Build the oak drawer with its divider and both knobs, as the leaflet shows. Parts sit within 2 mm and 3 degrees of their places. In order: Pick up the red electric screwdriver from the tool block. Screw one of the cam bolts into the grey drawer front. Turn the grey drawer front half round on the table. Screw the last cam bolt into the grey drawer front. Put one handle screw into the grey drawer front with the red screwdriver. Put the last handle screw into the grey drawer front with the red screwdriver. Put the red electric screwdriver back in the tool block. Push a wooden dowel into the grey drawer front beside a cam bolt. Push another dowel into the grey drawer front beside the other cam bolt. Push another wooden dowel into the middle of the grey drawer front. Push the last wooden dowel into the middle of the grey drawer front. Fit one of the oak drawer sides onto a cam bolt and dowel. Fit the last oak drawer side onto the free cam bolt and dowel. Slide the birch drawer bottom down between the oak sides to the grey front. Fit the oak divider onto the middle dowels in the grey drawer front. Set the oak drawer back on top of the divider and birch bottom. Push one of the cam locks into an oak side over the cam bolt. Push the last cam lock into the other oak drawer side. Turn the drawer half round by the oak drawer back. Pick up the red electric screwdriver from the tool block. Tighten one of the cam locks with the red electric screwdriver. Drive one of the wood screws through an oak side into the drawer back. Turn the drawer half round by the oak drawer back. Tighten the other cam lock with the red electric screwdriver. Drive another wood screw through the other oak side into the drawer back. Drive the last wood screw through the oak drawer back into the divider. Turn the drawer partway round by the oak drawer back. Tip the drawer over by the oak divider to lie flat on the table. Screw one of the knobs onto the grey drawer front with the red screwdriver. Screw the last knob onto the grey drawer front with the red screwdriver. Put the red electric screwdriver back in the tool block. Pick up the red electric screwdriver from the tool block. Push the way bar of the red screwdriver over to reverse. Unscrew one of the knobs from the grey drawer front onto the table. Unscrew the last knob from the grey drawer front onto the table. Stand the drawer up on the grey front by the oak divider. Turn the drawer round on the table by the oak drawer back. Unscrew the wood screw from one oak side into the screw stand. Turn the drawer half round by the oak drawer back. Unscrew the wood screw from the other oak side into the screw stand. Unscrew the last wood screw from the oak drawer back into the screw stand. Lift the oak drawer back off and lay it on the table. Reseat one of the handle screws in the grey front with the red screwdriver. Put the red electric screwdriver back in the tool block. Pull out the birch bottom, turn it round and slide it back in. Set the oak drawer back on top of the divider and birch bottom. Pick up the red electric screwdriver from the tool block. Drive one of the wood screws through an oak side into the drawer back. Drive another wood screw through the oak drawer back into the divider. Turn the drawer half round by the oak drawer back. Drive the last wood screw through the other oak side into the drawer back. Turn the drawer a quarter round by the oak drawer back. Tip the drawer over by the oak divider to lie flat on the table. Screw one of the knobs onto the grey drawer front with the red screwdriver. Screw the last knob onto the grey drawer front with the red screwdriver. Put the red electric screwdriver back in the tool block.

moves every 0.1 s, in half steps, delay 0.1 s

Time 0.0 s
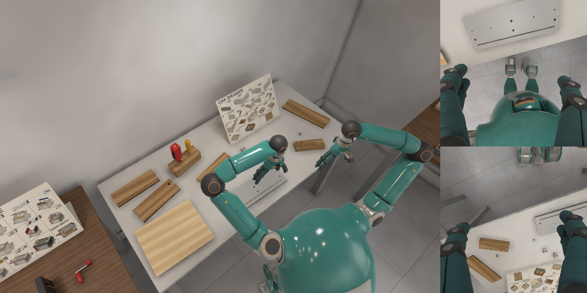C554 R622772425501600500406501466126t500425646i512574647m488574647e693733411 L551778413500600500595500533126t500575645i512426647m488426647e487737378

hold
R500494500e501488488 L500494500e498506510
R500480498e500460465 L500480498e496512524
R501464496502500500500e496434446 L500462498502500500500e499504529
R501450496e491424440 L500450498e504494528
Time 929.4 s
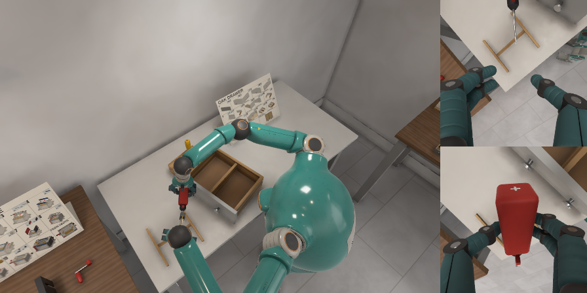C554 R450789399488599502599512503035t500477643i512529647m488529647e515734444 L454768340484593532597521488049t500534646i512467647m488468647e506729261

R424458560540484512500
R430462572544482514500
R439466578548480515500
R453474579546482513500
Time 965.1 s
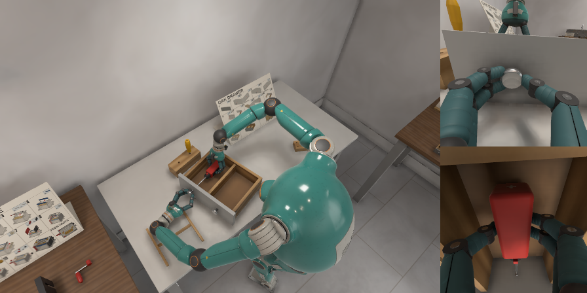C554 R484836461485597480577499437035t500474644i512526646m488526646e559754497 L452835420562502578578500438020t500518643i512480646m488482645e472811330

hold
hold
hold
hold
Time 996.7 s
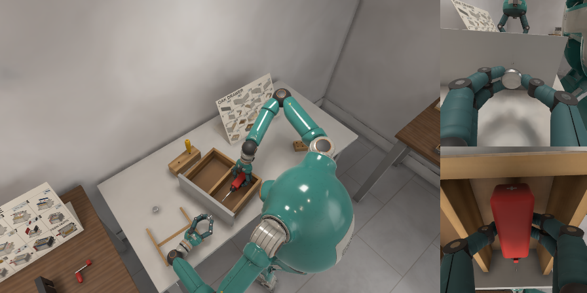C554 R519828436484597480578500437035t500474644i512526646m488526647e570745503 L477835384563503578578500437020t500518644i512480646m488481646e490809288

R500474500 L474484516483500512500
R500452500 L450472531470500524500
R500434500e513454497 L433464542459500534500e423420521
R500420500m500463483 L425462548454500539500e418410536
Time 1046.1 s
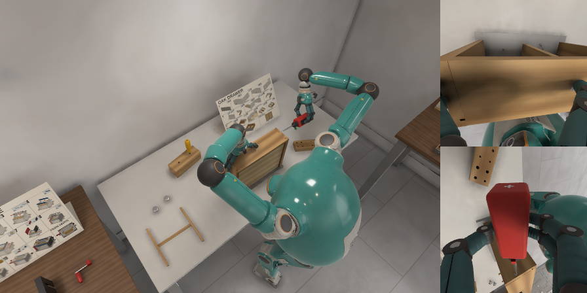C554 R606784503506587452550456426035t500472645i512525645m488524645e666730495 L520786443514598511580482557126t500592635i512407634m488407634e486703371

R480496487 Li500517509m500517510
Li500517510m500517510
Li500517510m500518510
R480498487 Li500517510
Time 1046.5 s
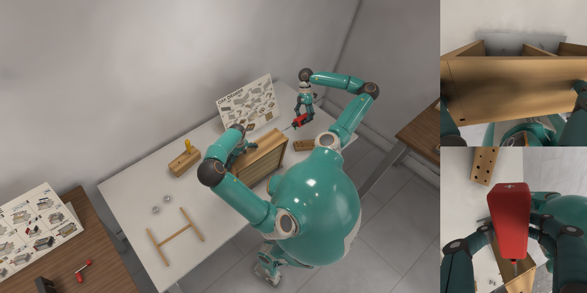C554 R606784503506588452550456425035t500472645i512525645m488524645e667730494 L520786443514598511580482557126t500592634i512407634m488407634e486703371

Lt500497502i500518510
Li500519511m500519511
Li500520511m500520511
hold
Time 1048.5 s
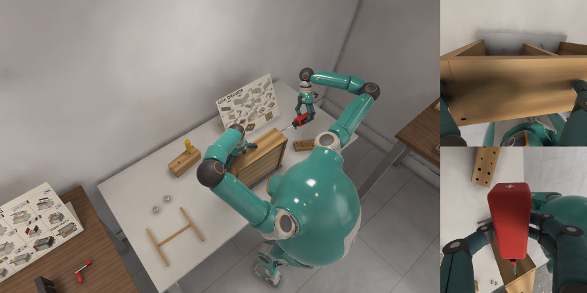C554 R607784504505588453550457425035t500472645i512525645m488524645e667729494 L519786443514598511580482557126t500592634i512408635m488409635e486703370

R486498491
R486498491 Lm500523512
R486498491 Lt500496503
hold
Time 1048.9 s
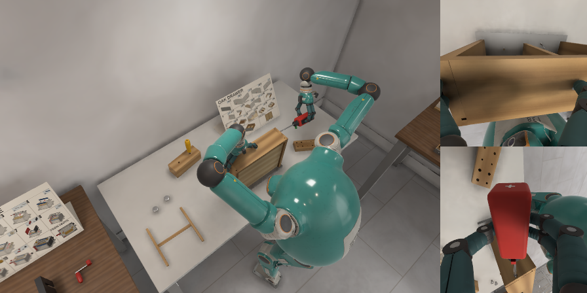C554 R607784504505588453550457425035t500472645i512525645m488524645e667729493 L519786443514598511580483557126t500592634i512409635m488409635e486703370

hold
R484496488
hold
Lt500496503
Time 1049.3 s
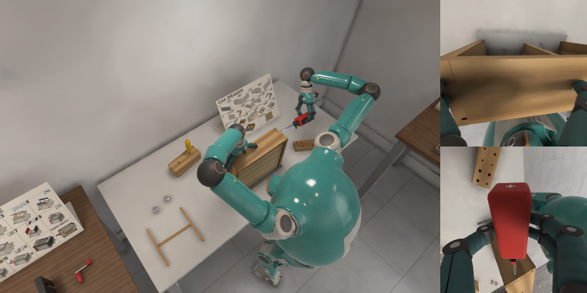C554 R607784504505588453550457425035t500472645i512525646m488524645e668729493 L519786443514598511580483557126t500592634i512409635m488409636e486703370

R484498488
R486498491
Li500522511
R486496491 Lm500522511
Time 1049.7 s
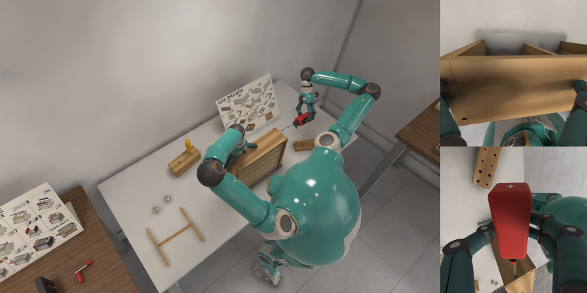C554 R608784505505588453550457425035t500472645i512525646m488524645e668729493 L519786443514598511580482557126t500592634i512410636m488410636e486703370

hold
R486498491
R486498491
R488498491
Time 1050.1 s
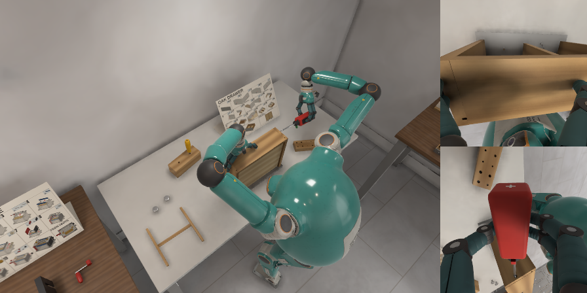C554 R608784505505588453550457425035t500472645i512525646m488524645e668729493 L519786443514598511580482557126t500592634i512410636m488410636e486703370

hold
Li500521511m500521511
hold
R488496491
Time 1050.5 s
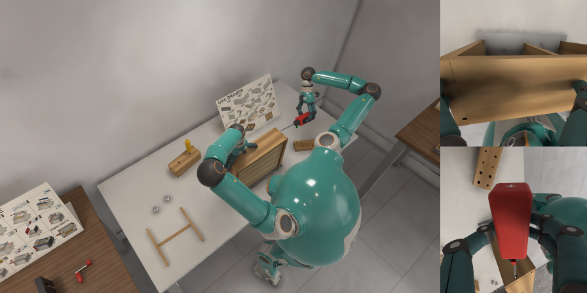C554 R608784505505588453550457425035t500473645i512525646m488524645e668729493 L520786443514598511580483557126t500592634i512410636m488410636e486703370

hold
Lm500521510
hold
Li500520510
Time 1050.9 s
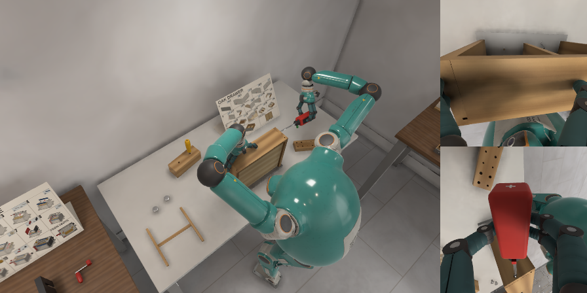C554 R609784506505588453550457425035t500473645i512525646m488524645e668729492 L520786443514598511580483557126t500592634i512410636m488410636e486703371

Lm500519510
Lm500518509
R486498491
R488498491 Lm500518509
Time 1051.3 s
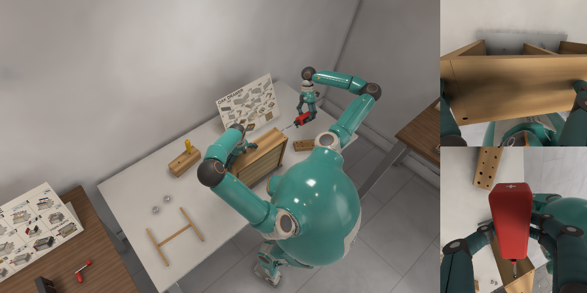C554 R609784506505588453550457425035t500473645i512525646m488524645e668729492 L520786443514598511580483557126t500592634i512410636m488410636e486703371

Li500519509
Lt500495503m500517509
R488498491 Li500518509
Lm500516508
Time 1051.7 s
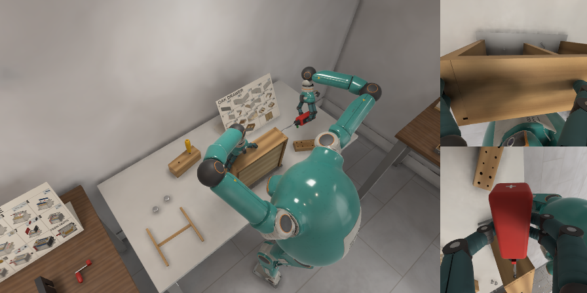C554 R609784506504588453550457425035t500473645i512525646m488524645e668729492 L520786443514598511580483557126t500592634i512411636m488411636e486703371

R488498491 Li500517508
Li500516508m500516508
R488498491 Lm500515508
Lt500496502i500515508
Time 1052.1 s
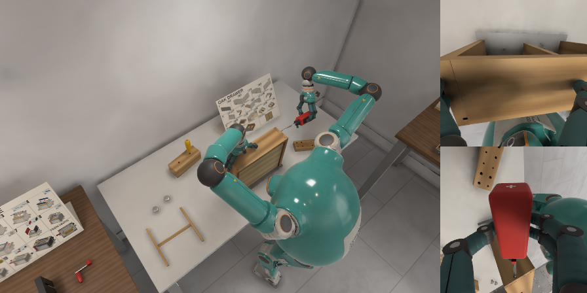C554 R609784506504588453550457425035t500473645i512525646m488525645e668729492 L520786443514598511580482557126t500592635i512411636m488411636e486703371

R488498491
Lm500514507
Li500514508
R488498491
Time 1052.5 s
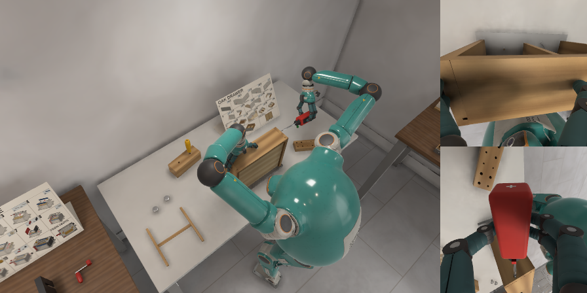C554 R609784506504588453550457425035t500473645i512525646m488525645e668729492 L520786443514598511580482557126t500592634i512411636m488411636e486703371

Lm500513508
hold
Lm500513508
Li500515509
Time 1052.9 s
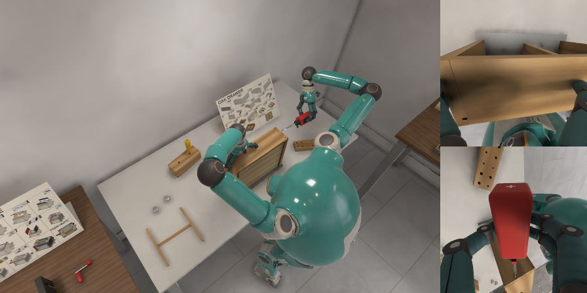C554 R609784506504588453550457425035t500473645i512525646m488525645e668729492 L520786443514598511580482557126t500591634i512409635m488409635e486703371

Lt500497503
hold
Li500516509
Lt500497502
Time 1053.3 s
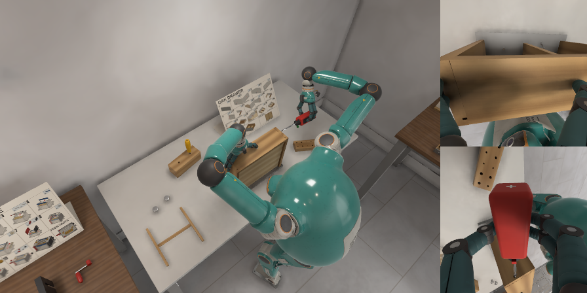C554 R609784506504588453550457425035t500473645i512525646m488525645e668729492 L520786443514598511580482557126t500591635i512408635m488409635e486703371

R488498491
Lt500498501
hold
Lm500515508
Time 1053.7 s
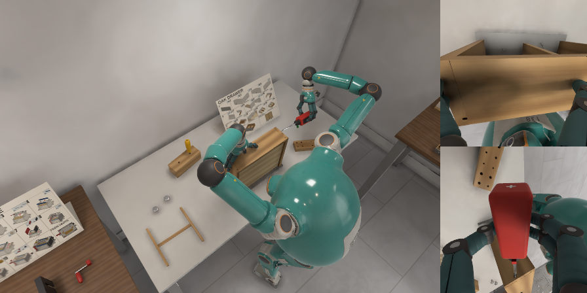C554 R609784506504588453550457425035t500473645i512525646m488525645e668729492 L520786443514598511580482557126t500591635i512408635m488409635e486703371

Lt500498501i500517509
hold
Li500517508m500514507
Lt500498501i500516508
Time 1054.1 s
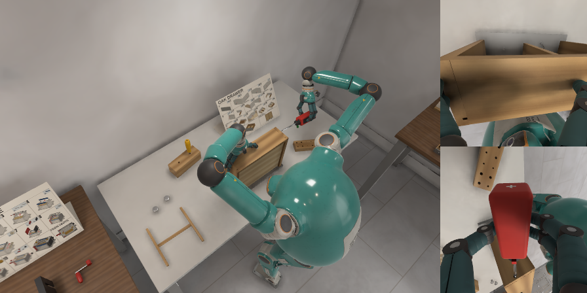C554 R609784506504588453550457425035t500473645i512525646m488525645e668729492 L520786443514598511580482557126t500592634i512409636m488410636e486703371

hold
hold
Lm500512507
Li500514508
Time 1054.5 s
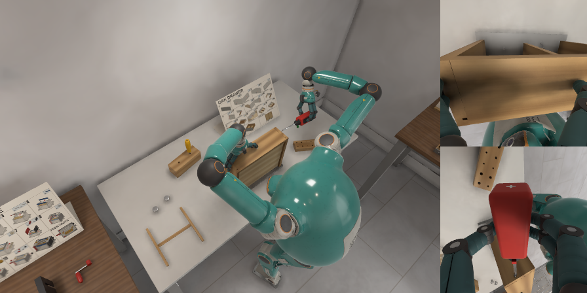C554 R609784506504588453550457425035t500473645i512525646m488525645e668729492 L520786443514598511580482557126t500592634i512410636m488410636e486703371

hold
Lm500512507
Lm500512507
R490498491
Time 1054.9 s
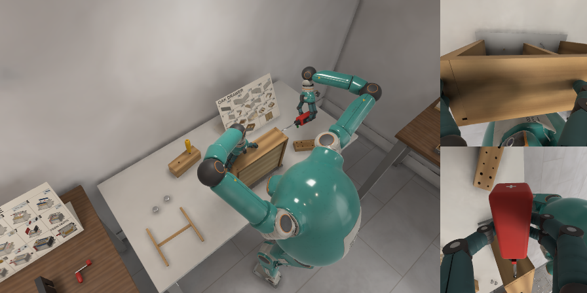C554 R609784506504588453550457425035t500473645i512525646m488525645e668729492 L520786443514598511580482557126t500592634i512409635m488409635e486703371

R491498494 Lm500512507
R495498495 Lt500499502
R497498497 Li500514508
R499498498
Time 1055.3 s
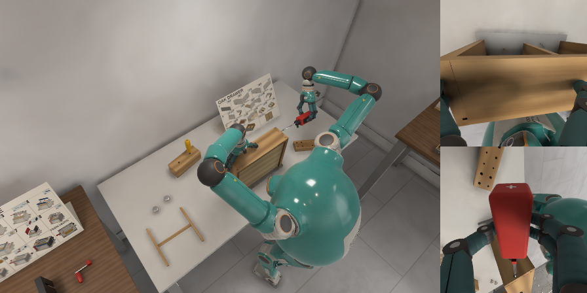C554 R610784506504588453551458425035t500473645i512525646m488525646e669729492 L520786443514598511580482557126t500592634i512410636m488410636e487703371

R500498498
R500500498 Lt500498501m500510506
hold
R497498497 Lt500497501i500512506
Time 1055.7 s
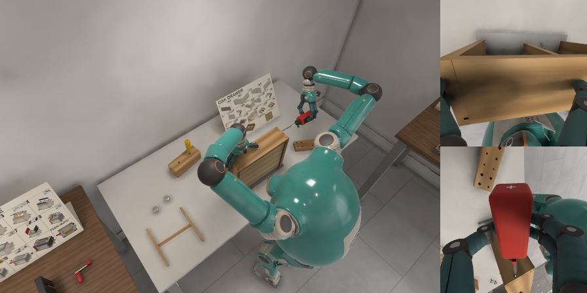C554 R610784507504588453551458425035t500473645i512525646m488525646e669729492 L521786443514598511581482556126t500593635i512411637m488411637e487703371

Li500511506m500509505
Lm500508505
hold
Li500509505
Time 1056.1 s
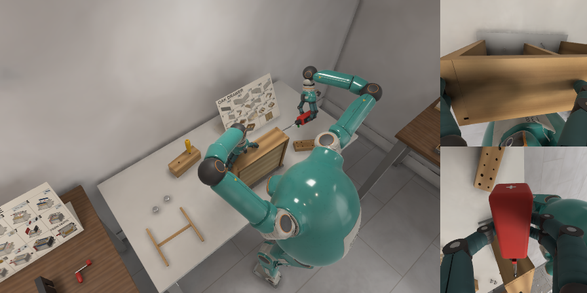C554 R611784507504588453551458425035t500473645i512525646m488525646e669729492 L521786444514598511581483556126t500592634i512412637m488411637e487703372

Lm500507505
Li500508505m500507504
hold
Lt500497502i500507505
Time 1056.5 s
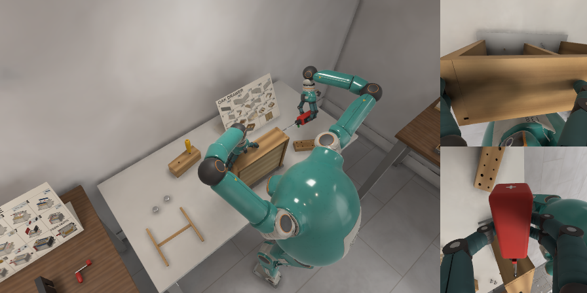C554 R611784507504588453551458425035t500473645i512525646m488525646e669729492 L521786444514598511581483556126t500592634i512411636m488410636e487703372

Li500508505m500507504
Li500508505
hold
Lm500506504
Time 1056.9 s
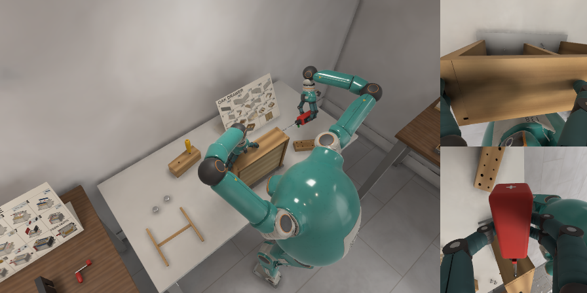C554 R611784507504588453551458425035t500473645i512525646m488525646e669729492 L521786444514598511581483556126t500592634i512409636m488410636e487703372

Li500508504m500506503
hold
Lt500497502
hold
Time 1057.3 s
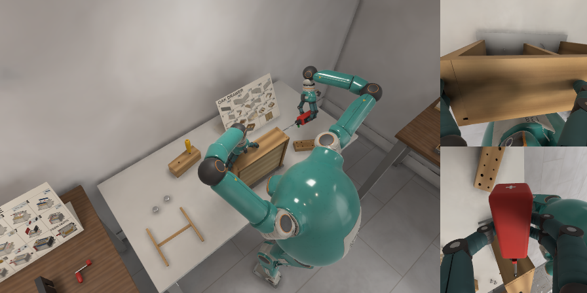C554 R611784507504588453551458425035t500473645i512525646m488525646e669729492 L521786444514598511581482556126t500592634i512410636m488410636e487703372

hold
Li500507504m500505503
hold
hold
